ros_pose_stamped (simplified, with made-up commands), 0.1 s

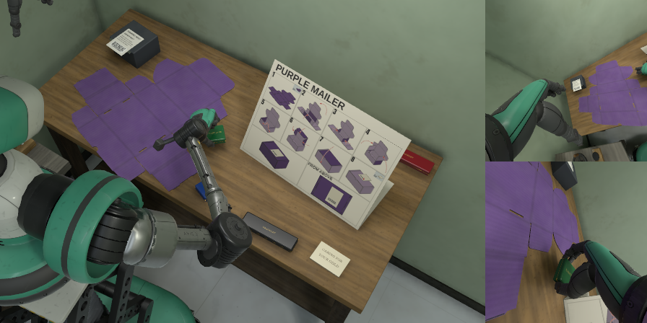R 547 -142 849, 27 -28 -92, 82 56 7, 50, tips 16 15 124, 24 80 125, 6 80 125, -10 43 56, -22 42 51. L 416 225 1276, 0 0 -100, -100 0 0, 96, tips 15 12 123, 21 -106 124, 4 -106 125, -13 -107 122, -28 -104 102. Base. Camera -241 -602 2103, 50 22 -84, 41 -91 0
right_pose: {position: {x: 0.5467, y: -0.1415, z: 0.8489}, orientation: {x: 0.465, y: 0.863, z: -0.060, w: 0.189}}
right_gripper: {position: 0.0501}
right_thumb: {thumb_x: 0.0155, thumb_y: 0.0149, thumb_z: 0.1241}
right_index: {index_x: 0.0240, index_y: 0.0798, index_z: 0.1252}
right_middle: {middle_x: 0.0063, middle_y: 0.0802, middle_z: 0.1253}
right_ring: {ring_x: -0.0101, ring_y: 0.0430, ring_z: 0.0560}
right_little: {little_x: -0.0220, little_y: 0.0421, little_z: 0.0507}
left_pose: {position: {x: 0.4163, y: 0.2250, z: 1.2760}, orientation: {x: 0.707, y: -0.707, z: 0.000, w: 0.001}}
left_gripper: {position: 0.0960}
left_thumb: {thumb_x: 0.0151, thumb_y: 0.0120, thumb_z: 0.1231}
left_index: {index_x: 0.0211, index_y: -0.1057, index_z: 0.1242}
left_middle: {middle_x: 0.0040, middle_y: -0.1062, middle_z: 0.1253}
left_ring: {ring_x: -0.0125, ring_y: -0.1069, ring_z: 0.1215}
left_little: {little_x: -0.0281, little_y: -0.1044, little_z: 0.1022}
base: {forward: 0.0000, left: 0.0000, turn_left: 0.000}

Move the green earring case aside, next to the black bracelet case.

right_pose: {position: {x: 0.5372, y: -0.1484, z: 0.8992}, orientation: {x: 0.464, y: 0.863, z: -0.061, w: 0.188}}
right_gripper: {position: 0.0355}
right_thumb: {thumb_x: 0.0163, thumb_y: 0.0311, thumb_z: 0.1214}
right_index: {index_x: 0.0234, index_y: 0.0713, index_z: 0.1243}
right_middle: {middle_x: 0.0056, middle_y: 0.0712, middle_z: 0.1238}
right_ring: {ring_x: -0.0102, ring_y: 0.0433, ring_z: 0.0558}
right_little: {little_x: -0.0215, little_y: 0.0417, little_z: 0.0509}
left_pose: {position: {x: 0.4161, y: 0.2250, z: 1.2763}, orientation: {x: 0.707, y: -0.707, z: 0.000, w: 0.001}}
